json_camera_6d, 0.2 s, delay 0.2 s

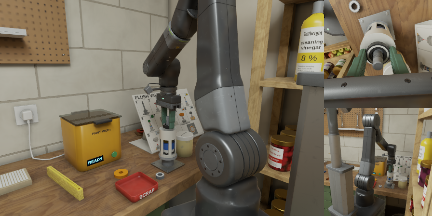R 24 65 809, 0 98 21, -53 -18 83, 41. Base. Camera 417, 0 -98 -21
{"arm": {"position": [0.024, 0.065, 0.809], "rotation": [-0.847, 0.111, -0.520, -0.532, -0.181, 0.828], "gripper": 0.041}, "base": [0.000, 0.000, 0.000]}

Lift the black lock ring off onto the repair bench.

{"arm": {"position": [0.024, 0.062, 0.808], "rotation": [-0.116, 0.209, -0.971, -0.993, -0.024, 0.114], "gripper": 0.031}, "base": [0.000, 0.000, 0.000]}
